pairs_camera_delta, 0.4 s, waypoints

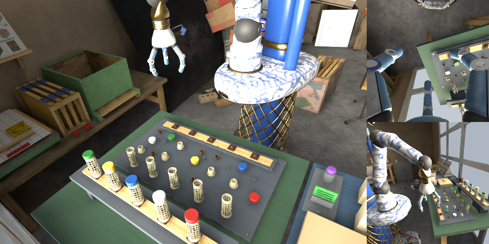R -61 -210 892, 9 79 61, 13 60 -79, 97, tips 0 -61 147, 47 27 147, -47 27 147. Base. Camera 566, -9 -79 -60

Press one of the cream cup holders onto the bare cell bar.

position x=-2 y=+5 z=-3 rotation rx=+0.2 ry=+2.3 rz=+1.5 grip=-31 thumb thumb_x=+0 thumb_y=+13 thumb_z=+0 index index_x=-16 index_y=-9 index_z=+0 middle middle_x=+16 middle_y=-9 middle_z=+0
